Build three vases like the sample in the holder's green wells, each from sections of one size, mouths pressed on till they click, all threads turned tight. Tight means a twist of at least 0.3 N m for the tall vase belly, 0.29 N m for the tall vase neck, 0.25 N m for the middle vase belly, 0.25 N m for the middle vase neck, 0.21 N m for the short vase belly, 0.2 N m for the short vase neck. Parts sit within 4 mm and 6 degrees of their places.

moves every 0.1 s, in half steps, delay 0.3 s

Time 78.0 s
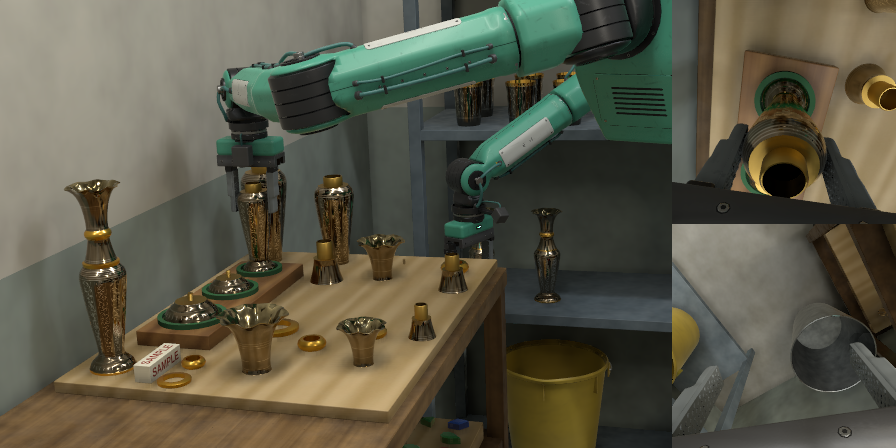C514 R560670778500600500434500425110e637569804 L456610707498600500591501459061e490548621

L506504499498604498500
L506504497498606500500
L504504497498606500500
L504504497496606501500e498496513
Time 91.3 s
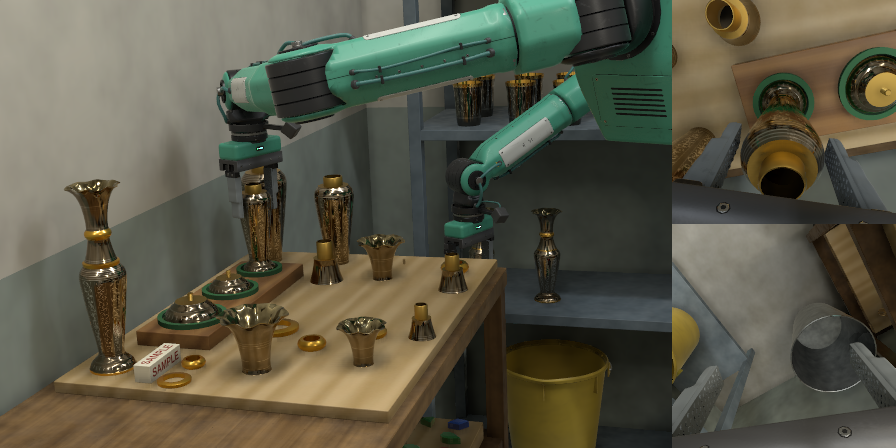C514 R559670778500600500434500425110e637569804 L456610707499600500452500412072e489545621

L502498500500394502500
L502496500502394500500
L504498499502392500500
L502498500500392500500e501504506
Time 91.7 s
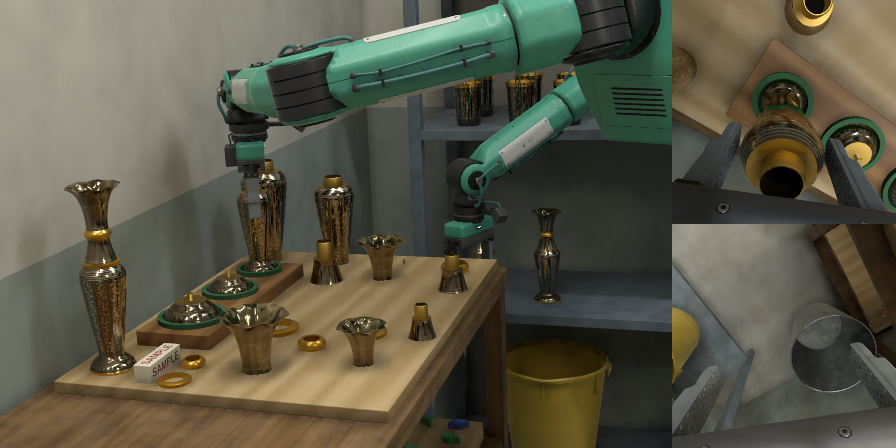C514 R559670778500600500434500425110e637569804 L456610708499600499529500404072e489546621

L504498499500394500500
L502496500500400502500
L504498499500436502500
hold
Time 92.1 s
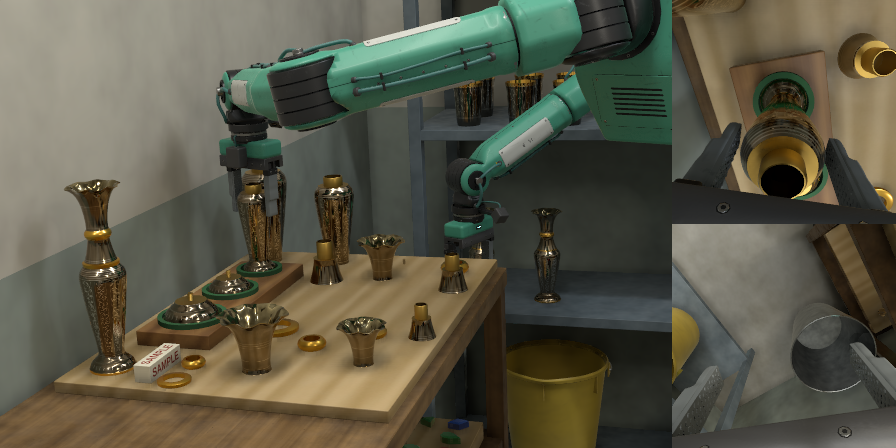C514 R559670778500600500434500425110e637569804 L456610708499600499589500454072e490547621

hold
L502498500500500500500
hold
L502496500500500500460
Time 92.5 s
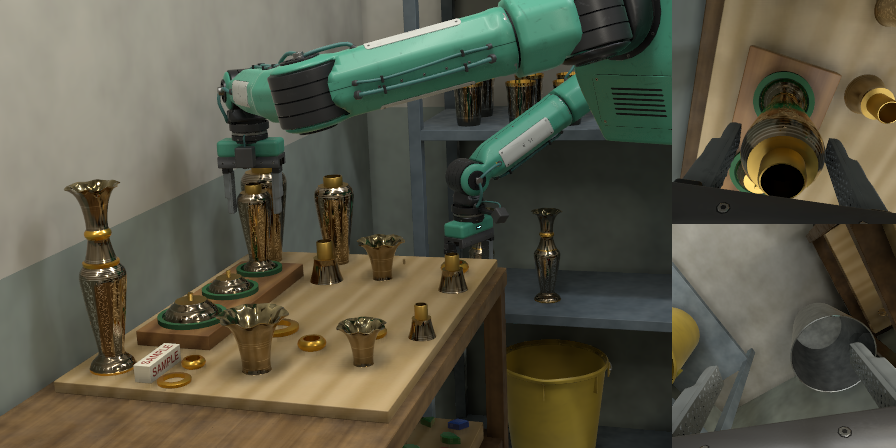C514 R559670778500600500434500425110e637569804 L456610707499600499598501481072e490548621

L502496500500500500460
L502496500500500500460
L504498499500500500490
L504502499500500500490
L504508499500500500490
L502514500
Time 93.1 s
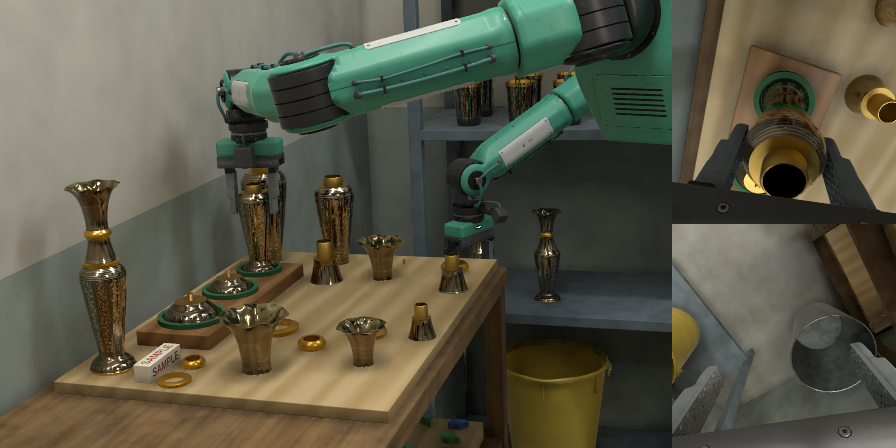C514 R559670778500600500434500425110e637569804 L456610707499600499598501481061e490548621

L502516500
L504518499
L504518499500502500500
L504518499500508500500
L504518497498540498500
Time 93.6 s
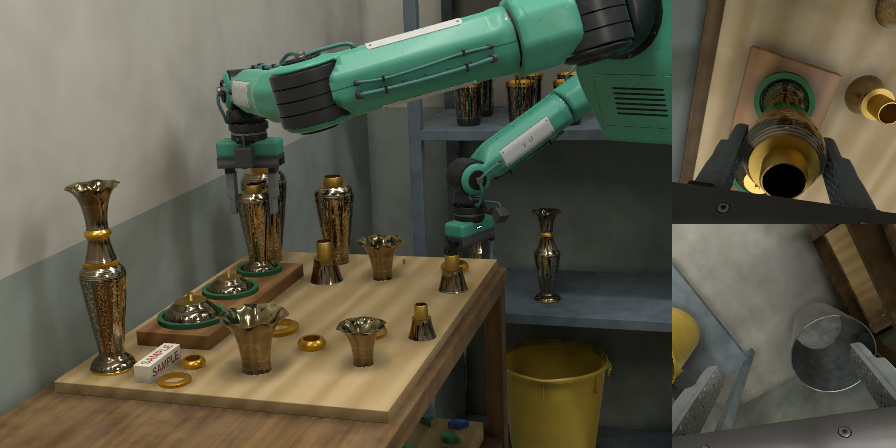C514 R560670778500600500434500425110e637569804 L456610708499600500598501481061e490549621

L504516497498574498500
L504518497498592498500
L504518497498596498500
L504518497498598498500
